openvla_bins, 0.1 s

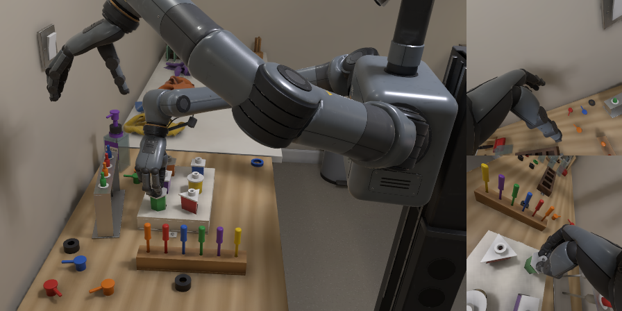R -199 84 1208, 1 82 57, -25 56 -79, 11, tips 17 32 123, 25 58 124, 6 60 125, -14 42 57. L -264 -125 846, -6 88 47, 98 -4 21, 96, tips 17 13 122, 29 -106 123, 6 -107 125, -18 -107 121. Base. Camera 764, 6 -88 -47

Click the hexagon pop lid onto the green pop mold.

129 129 129 121 126 131 0 128 128 128 128 128 128 128 128 128 128 128 128 128 128 128 128 128 128 255 128 128 128 128 128 128 128 128 128 128 128 128 128 128 128
